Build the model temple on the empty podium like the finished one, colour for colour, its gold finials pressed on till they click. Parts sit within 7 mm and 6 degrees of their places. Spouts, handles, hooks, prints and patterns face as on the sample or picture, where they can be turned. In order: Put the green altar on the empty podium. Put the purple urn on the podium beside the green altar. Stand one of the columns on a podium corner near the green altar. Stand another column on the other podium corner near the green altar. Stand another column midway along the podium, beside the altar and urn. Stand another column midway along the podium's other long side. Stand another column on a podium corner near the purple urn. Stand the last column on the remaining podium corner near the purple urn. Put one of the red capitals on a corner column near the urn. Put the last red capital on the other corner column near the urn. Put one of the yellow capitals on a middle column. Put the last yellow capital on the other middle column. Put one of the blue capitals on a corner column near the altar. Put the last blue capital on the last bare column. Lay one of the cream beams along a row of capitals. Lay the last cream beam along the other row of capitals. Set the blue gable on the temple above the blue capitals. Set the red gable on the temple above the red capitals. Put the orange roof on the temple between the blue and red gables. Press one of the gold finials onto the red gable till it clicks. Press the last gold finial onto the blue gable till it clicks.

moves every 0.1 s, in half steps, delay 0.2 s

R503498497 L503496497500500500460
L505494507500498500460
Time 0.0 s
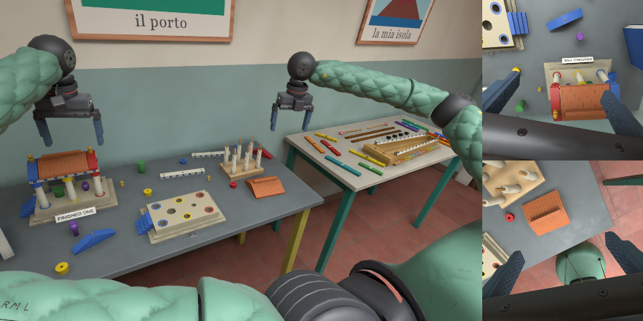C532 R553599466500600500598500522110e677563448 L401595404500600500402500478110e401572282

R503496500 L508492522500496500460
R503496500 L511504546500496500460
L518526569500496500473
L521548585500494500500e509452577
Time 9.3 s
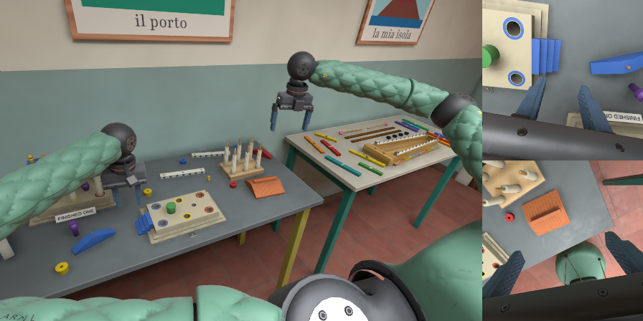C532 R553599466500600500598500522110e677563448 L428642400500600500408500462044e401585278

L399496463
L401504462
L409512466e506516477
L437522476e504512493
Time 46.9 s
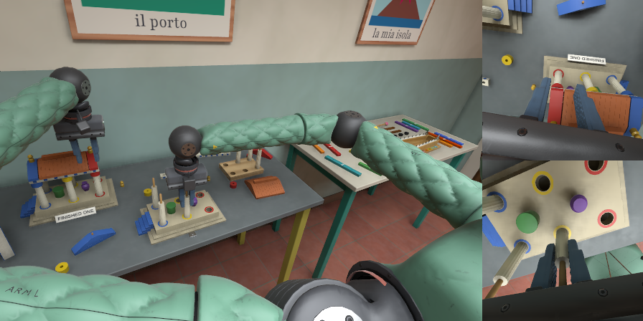C532 R473643407500600500592500538016e595582439 L401613414500600500408500462032e401576288

hold
R501496498500500500520
hold
hold
hold
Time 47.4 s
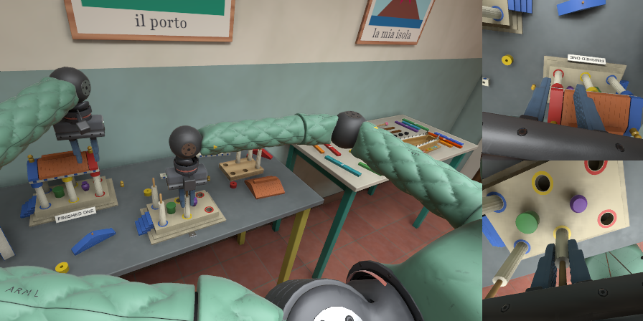C532 R473643407500600499592500538016e595582439 L401613414500600500408500462032e401576288

hold
hold
R503488500
R503470500
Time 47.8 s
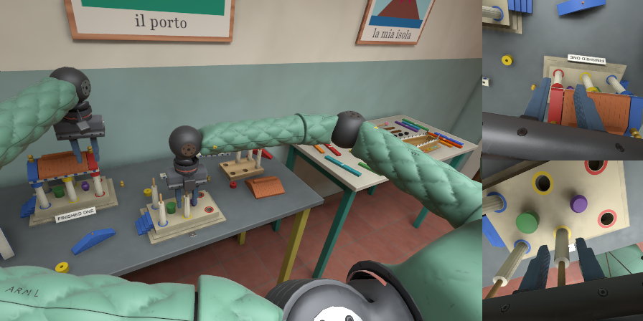C532 R473643407500600499592500538036e595582439 L401613414500600500408500462032e401576288

R503444497
R503416497
R506398505
R512394520
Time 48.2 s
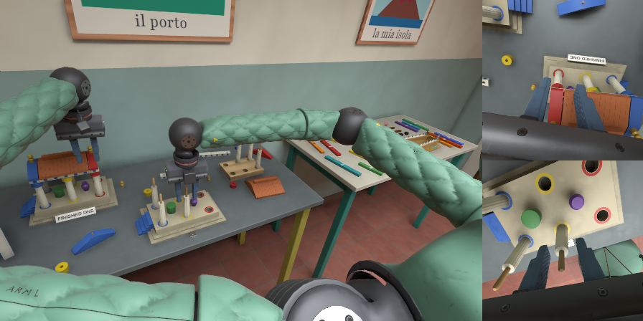C532 R473635407500600499592500538036e595579439 L401613414500600500408500462032e401576288

R523414545
R535442573
R543470593
R545488600
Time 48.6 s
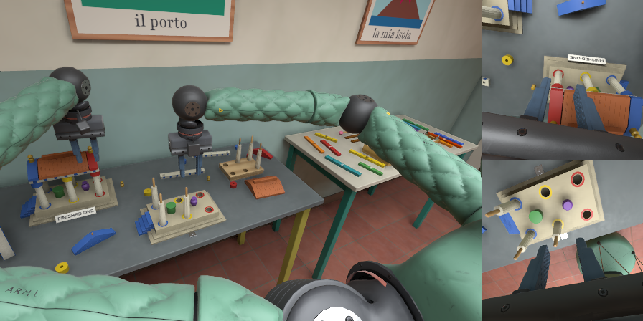C532 R476615414500600500592500538036e599569439 L401613414500600500408500462032e401576288

R548496602
R548498599
R546498601
R545498600
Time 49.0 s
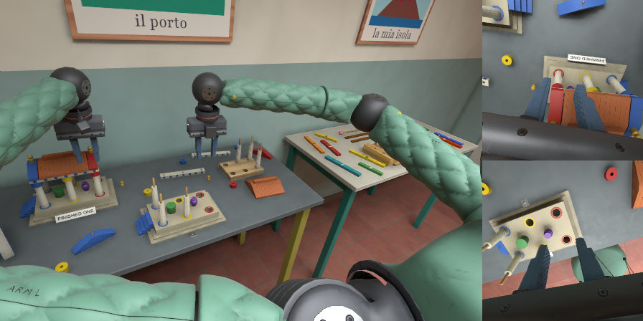C532 R485614435500600499592500538036e610568444 L401613414500600500408500462032e401576288

R546498601
R546496601
R548496599
R548498599
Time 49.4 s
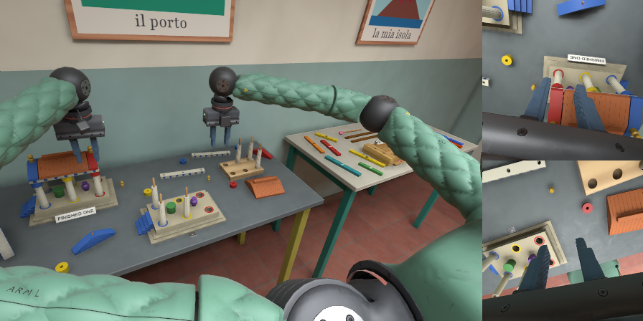C532 R494614457500600499592500538036e620570447 L401613414500600500408500462032e401576288

R546498601
R546498601
R546506598
R544520594
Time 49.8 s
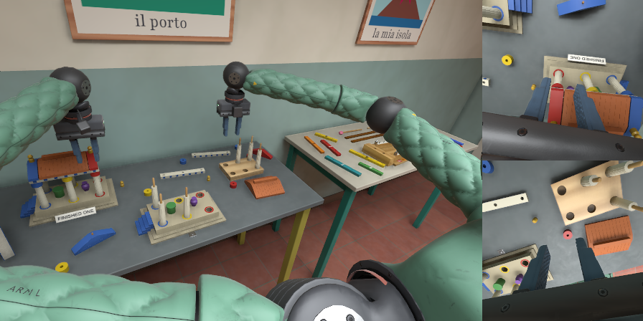C532 R504614479500600499592500538036e626571449 L401613414500600500408500462032e401576288

R535544576
R524574549
R510594519
R506604505
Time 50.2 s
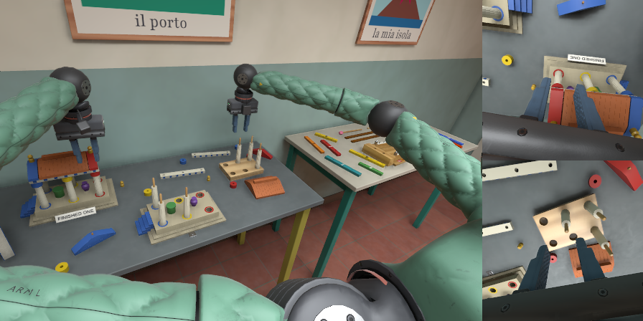C532 R512621497500600499592500538036e629574450 L401613414500600500408500462032e401576288

R503592500
R501566498
R501536496502500501500
R503514497
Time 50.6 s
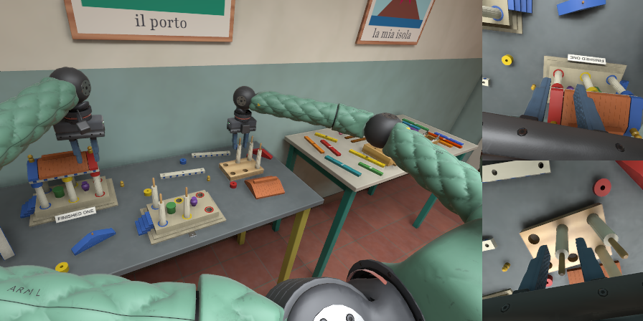C532 R512642499500600499592500538036e630585451 L401613414500600500408500462032e401576288

hold
hold
hold
hold
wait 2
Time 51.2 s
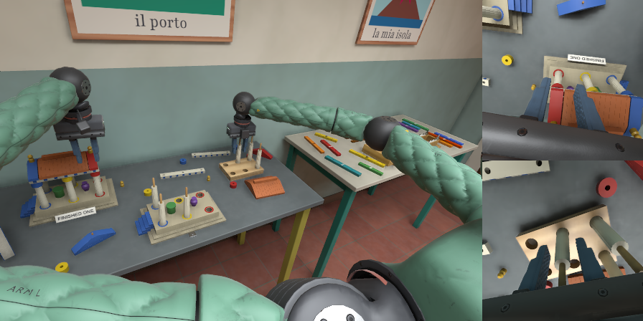C532 R512645498500600500592500538036e631588451 L401613414500600500408500462032e401576288

hold
R501496498500500500464
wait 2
R503498497
R503488497
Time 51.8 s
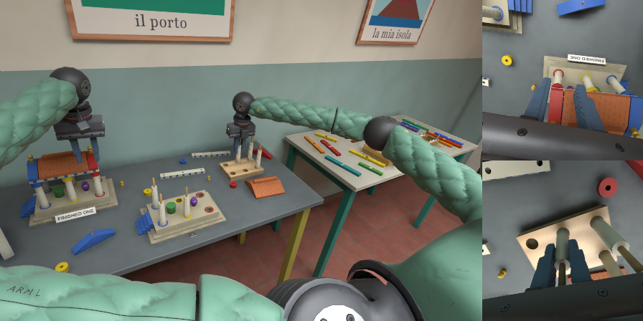C532 R512645498500600500592500538016e630588451 L401613414500600500408500462032e401576288

R503472497
R495456488
R483448470
R467452446
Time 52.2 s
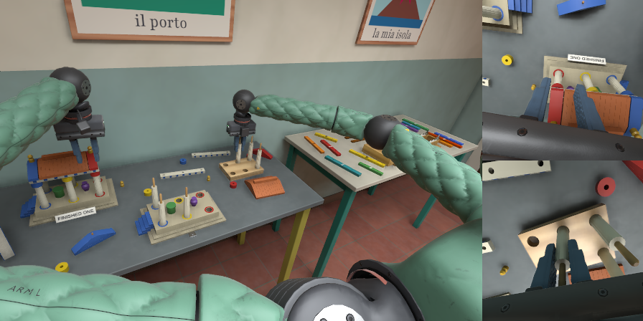C532 R512642498500600500592500538016e631587451 L401613414500600500408500462032e401576288

R452462426
R444474411
R442482410
R442486407
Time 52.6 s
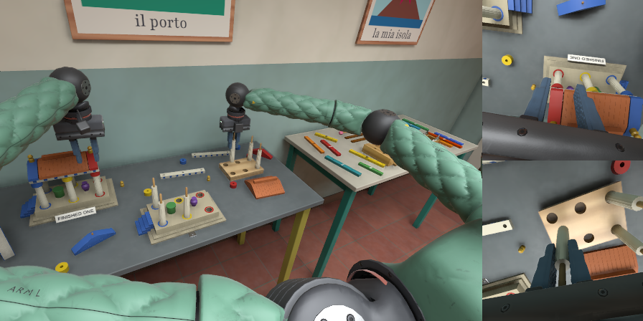C532 R504634486500600500592500538016e627582450 L401613414500600500408500462032e401576288

R442488410
R444490411
R442492410
R442492407
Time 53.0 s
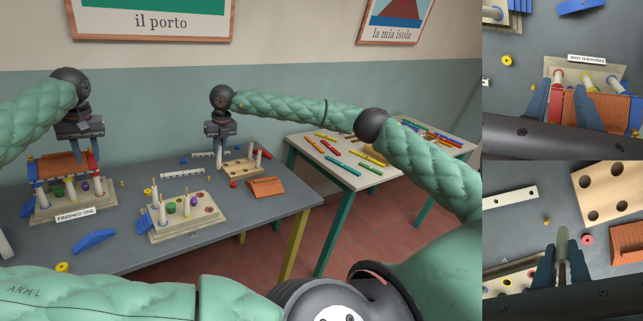C532 R491631467500600500592500538016e618580447 L401613414500600500408500462032e401576288

R443492409
R442494407
R440496409
R440500409
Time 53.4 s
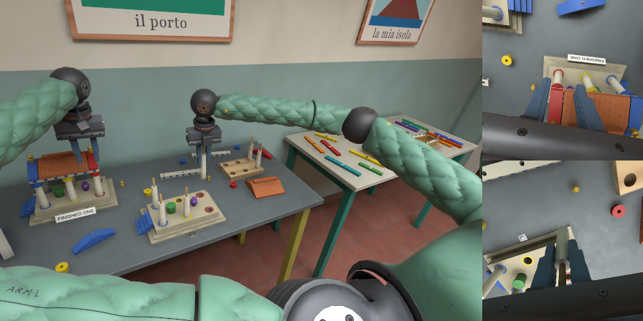C532 R478630448500600500592500538016e607579444 L401613414500600500408500462032e401576288

R445504413
R455512429
R470520452
R486518473
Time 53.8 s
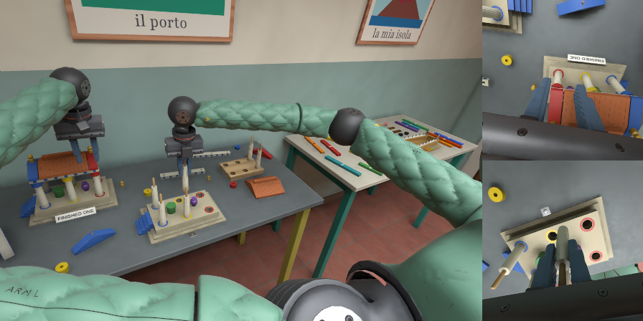C532 R466632430500600500592500538016e594579438 L401613414500600500408500462032e401576288

R498506490
hold
hold
hold
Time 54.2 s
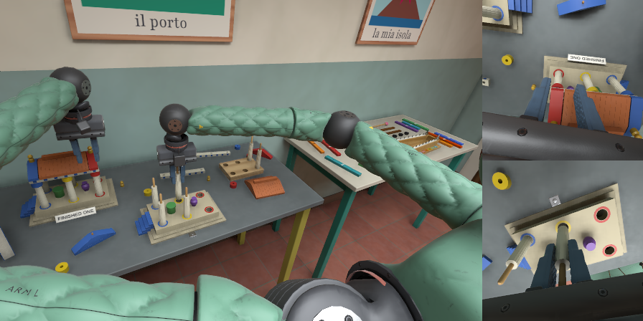C532 R462635425500600500592500538016e589581436 L401613414500600500408500462032e401576288

R503506500
R502512501
R502514501
R501512498
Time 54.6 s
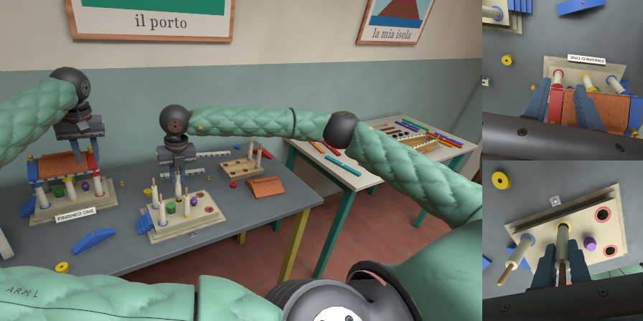C532 R462636425500600500592500538016e589581436 L401613414500600500408500462032e401576288

R503516497
R501522498
R501520498
R501514498
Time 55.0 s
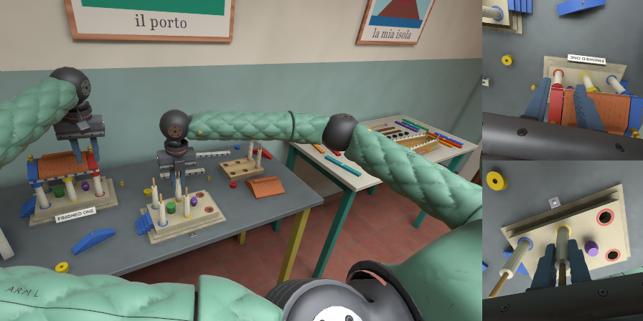C532 R462640425500600500592500538016e589583436 L401613414500600500408500462032e401576288

R501506498
hold
hold
R501498498502500501520
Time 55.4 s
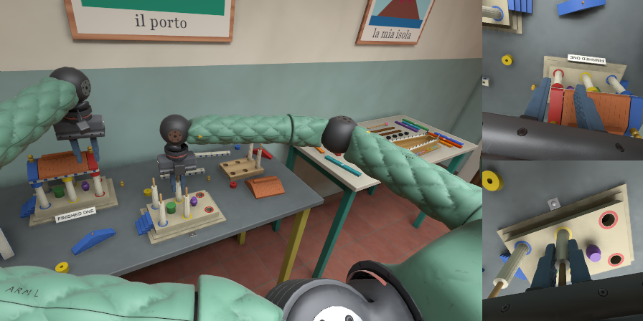C532 R462643425500600500592500538016e589585436 L401613414500600500408500462032e401576288

hold
hold
R504496498
R504492498
R503478500
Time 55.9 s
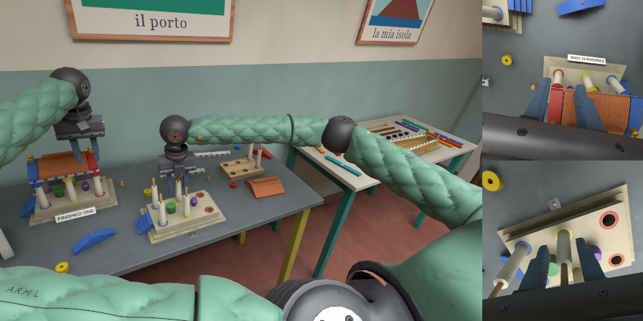C532 R462643425500600500592500538036e589585436 L401613414500600500408500462032e401576288

R501458498
R503430497
R504406498
R512392507
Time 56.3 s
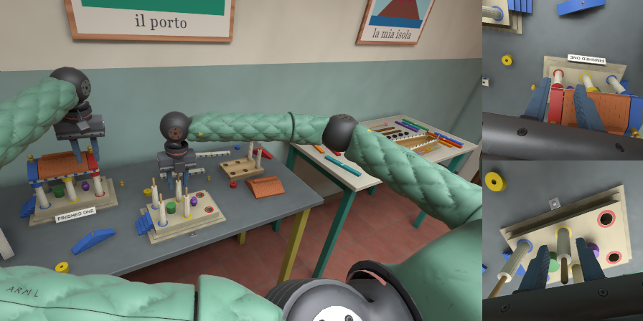C532 R462639425500600500592500538036e589583436 L401613414500600500408500462032e401576288

R526398519
R546424541
R567450561
R579480568
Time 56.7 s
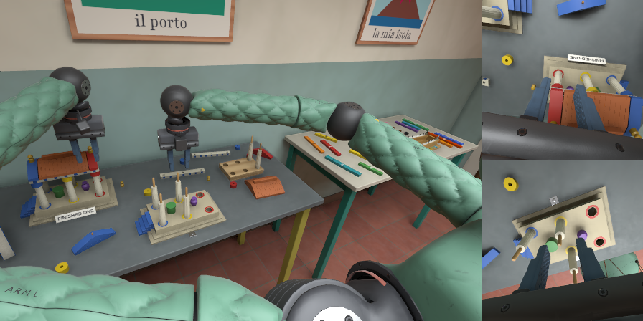C532 R464620427500600501592500538036e591573436 L401613414500600500408500462032e401576288

R583492572
R583498572
R584498575
R582498573
